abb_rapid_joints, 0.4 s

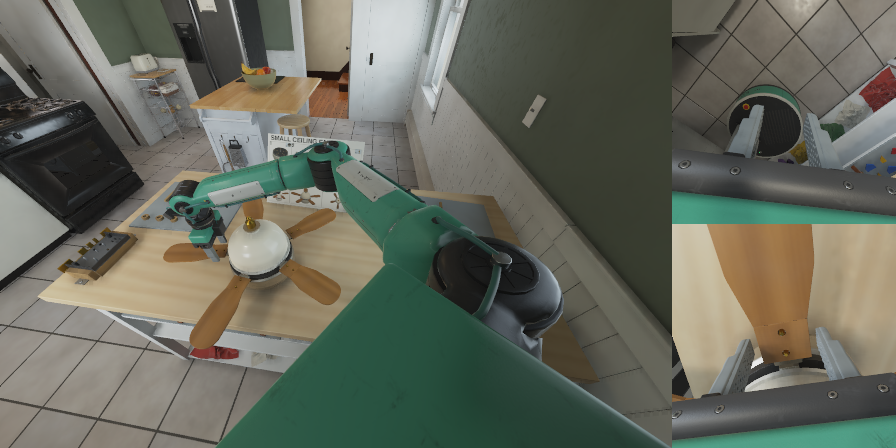R joints 83 25 -97 74 -94 78 5, 689 -133 109, 1 0 -100, 72 -70 0, 65. L joints 95 121 -80 131 97 -102 -99, 245 556 299, 0 0 -100, 94 -35 0, 42. Torso joints 741. Base. Head -47 45. Camera 109 -57 675, 48 -52 -71, -73 -68 0
T_ROB_R: MoveAbsJ [82.9,24.8,-97.2,74.2,-93.9,78.3,4.5], vmax, fine, tool0;
T_ROB_R: g_MoveTo 64.7;
T_ROB_L: MoveAbsJ [94.9,120.6,-80.3,131.3,97.0,-101.9,-99.3], vmax, fine, tool0;
T_ROB_L: g_MoveTo 41.9;
Set_torso [741.1];
Set_base [0.0,0.0,0.0];
Set_head [-47.0,45.0];

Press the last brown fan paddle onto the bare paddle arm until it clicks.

T_ROB_R: MoveAbsJ [86.1,26.3,-95.8,77.4,-92.1,81.8,5.8], vmax, fine, tool0;
